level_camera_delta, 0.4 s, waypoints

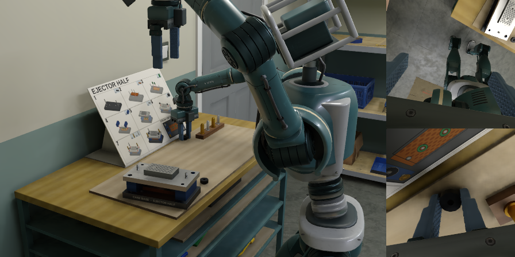R -36 689 1829, 0 100 0, 77 0 64, 27. L -62 217 1094, 0 100 0, 27 0 96, 110. Base. Camera 713, 0 34 94, 100 0 0

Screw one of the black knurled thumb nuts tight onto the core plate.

R499484496500499500495 L500500500
